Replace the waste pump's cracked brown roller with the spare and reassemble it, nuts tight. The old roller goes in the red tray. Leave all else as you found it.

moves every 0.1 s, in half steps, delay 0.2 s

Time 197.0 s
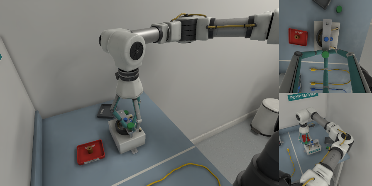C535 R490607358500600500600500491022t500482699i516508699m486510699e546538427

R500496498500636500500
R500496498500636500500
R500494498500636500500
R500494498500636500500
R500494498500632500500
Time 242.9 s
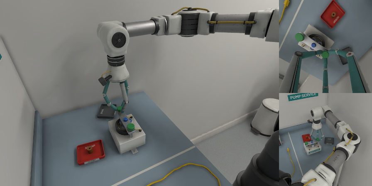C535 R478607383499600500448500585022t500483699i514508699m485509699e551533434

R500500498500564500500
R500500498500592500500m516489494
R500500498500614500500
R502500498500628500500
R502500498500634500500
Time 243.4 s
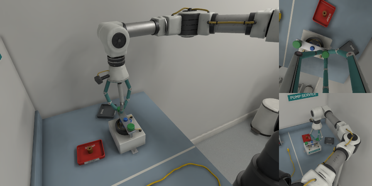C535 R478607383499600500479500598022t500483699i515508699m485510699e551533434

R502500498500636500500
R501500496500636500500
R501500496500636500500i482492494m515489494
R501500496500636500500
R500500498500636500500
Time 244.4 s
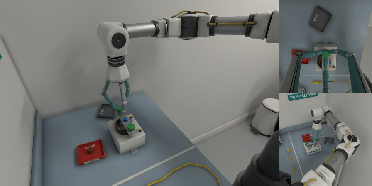C535 R478607383500600500599500483022t500483698i515508699m485509699e551536434

R500496498500636500500
R500496498500636500500
R500494498500636500500
R500494498500636500500
R500492498500636500500
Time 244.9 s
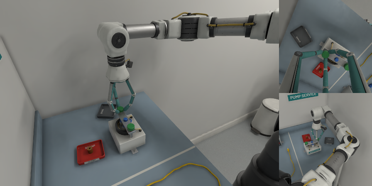C535 R478607383500600500540500408022t500483698i515508699m485509699e551538434

R500492498500632500500
R500492498502618500500
R500492498502596500500i481491493m516488494
R500492498500562500500
hold
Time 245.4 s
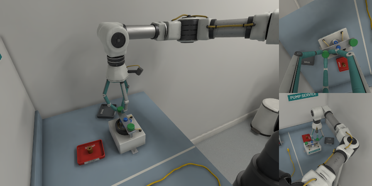C535 R478607383500600500447500415022t500483698i515508699m485509699e551540433

R502494498500510502500
hold
hold
hold
R502498498
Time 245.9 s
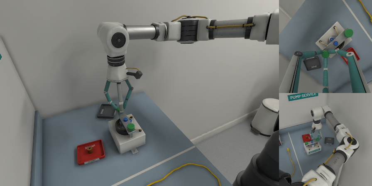C535 R478607383500600500426500432022t500483699i515508699m485509699e551540433

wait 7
R500494498500484500500t500508498i486494495m511491495
R500492498500462500500t500502500i496498499m503497499
R500492498502426500500t500499500i501500500m500501500
R500494498502396500500t500499500i502500500m499502500
R500496498502376500500t500498500i502500500m499502500
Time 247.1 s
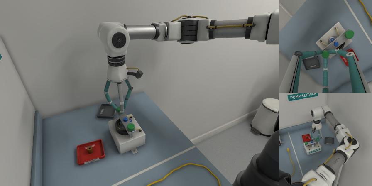C535 R478607383500600500432499426023t500482699i515509699m484508699e551540434

R503498496500370498500t500498500m498502500
R503498496500368498500i501500500
R503498496500368500500
R501498496500366500500i502501500m498501500
R501498496500366500500t500499500
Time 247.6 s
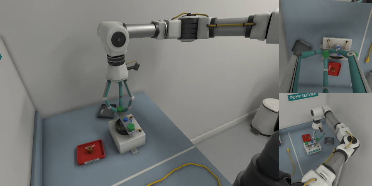C535 R478606383500600500510500400029t500479699i518510700m482511700e551538434

R500498498502366500500m499500500
R503498496502366500500t500498501
R503498496500366500500i500501500
R503498496500368500500t500499500
R500500498500368500500
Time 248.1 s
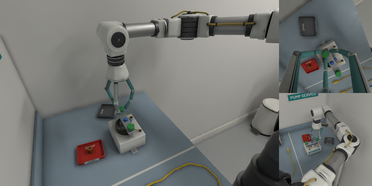C535 R478606383500600500588500452033t500478699i520511700m480512700e551536434

R500500498500368500500
R500498498500366500500
R503498496500366500500
R503498496500366500500
R503498496500366500500
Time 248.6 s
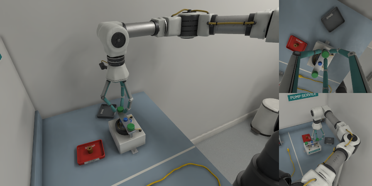C535 R478606383500600500589500546034t500477699i520512700m480512700e551534434

R500498498500366500500
R500498498500368500500
R500498498500368500500
R501498496500368500500
R503498496500366500500
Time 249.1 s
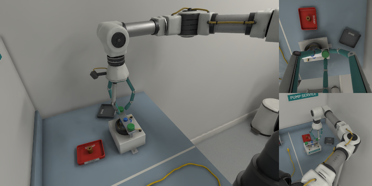C535 R478607383500600500512500599034t500477699i520512700m480512700e551533434

R503498496500366500500
R502498498500366500500
R500498498500366500500
R500498498502366500500
R501498496502370500500
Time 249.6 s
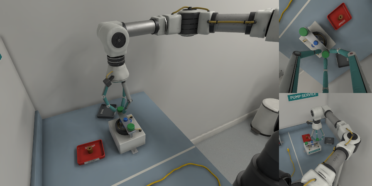C535 R478607383500600500424500565034t500477699i520512700m480512700e551532434

R501498496500384500500
R503498496500406500500
R502498498500440500500
hold
R500498498500490500500
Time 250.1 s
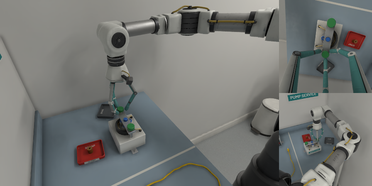C535 R478607383500600500401500488034t500477699i520512700m480512700e550531434

hold
hold
hold
hold
hold
R503500496
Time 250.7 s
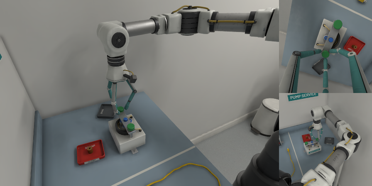C535 R478607383500600500405500469034t500477699i520512700m480512700e551531434

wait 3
R502498498500504500500t500502500i497498499m503498499
R500498498500510500500t500504500i495497499m505497499
R500498498500524500500t500504500i495497500m505497500
R500496498502538500500t500504500i496498500
R502498498502562500500t500504500i501501500m499500500
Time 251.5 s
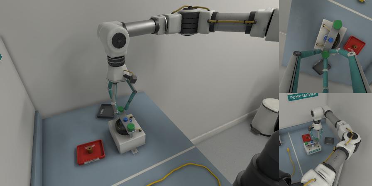C535 R478607383500600500404500471029t500479699i517510699m483510699e551531434

R502498498500586500500t500502500i495498499m503497499
R502498498500608500500t500506498i488494496m510493496
R501498496500624500500t500511496i481490493m517490494
R501498496500632500500t500513495i479490492m518490493
R501498496500634502500
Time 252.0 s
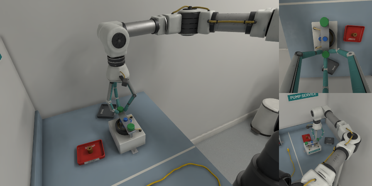C535 R478607383500600500402500519024t500482700i517509700m485509699e551532434

R500496498500634502500t500508498i486494496m512493496
R500496498500634500500
R500498498500636500500m512494496
R500498498500636500500t500509497i486495495
R502498498500636500500
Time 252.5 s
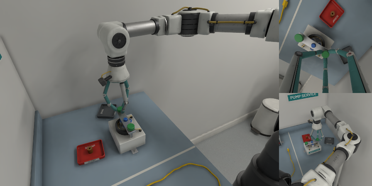C535 R478607383500600500460500592023t500482699i516508700m485508699e551532434

R502498498500634500500
R500498498500634500500
R500498498502636500500
R500498498502636500500
R502498498500636500500
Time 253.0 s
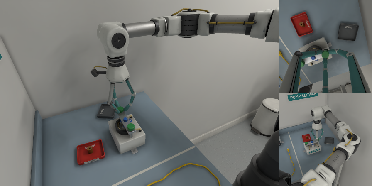C535 R478607383500600500554500584023t500482699i515509699m485508699e551534434

R502498498500634502500
R502498498500634502500t500508498i488493496m514495496
R502498498500634500500t500509497i487493495m515494495
R502498498500636500500t500510497i485492495m517493494
R502498498500636500500t500509497i486493495m514494495
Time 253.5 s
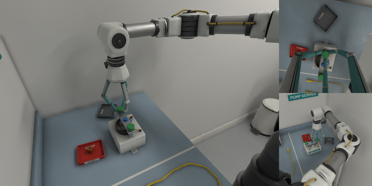C535 R478607383499600500600501501023t500482699i515509699m484509699e551535434

R502498498500636500500t500510497i485492494m516492494
R502498498500636500500t500511496i483491493m518491493
R502496498500636500500t500512496i482491493m519491493
R502496498500634500500
R502496498500634500500
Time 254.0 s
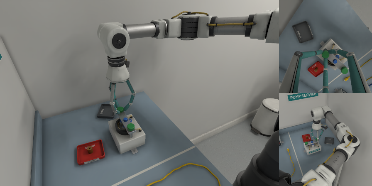C535 R478607383499600500556500417022t500483698i515508699m485509699e551537434

R503498496500634500500
R503498496500632500500
R503496496500618500500t500509498i484493495m516491494
R502496498500596500500t500507498i487494496m513493495
R500496498500562500500
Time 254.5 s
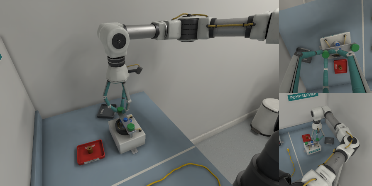C535 R478607383500600500462500407022t500483698i516509699m485510699e551539434

Ri486494495
hold
hold
hold
R503498496500484500500t500505499i489495497m510495497
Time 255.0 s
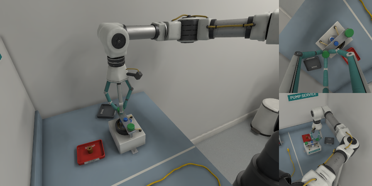C535 R478607383500600500426500433023t500483699i516509700m485509699e551540433

R503498496500462500500t500502500i496498499m503498499
R503498496500426500500t500499500i501500500m500501500
R502498498500396500500t500499500i502500500m500501500
R500498498502376500500t500498500i502500500m500502500
R500498498502370500500t500498500i502501500m499502500
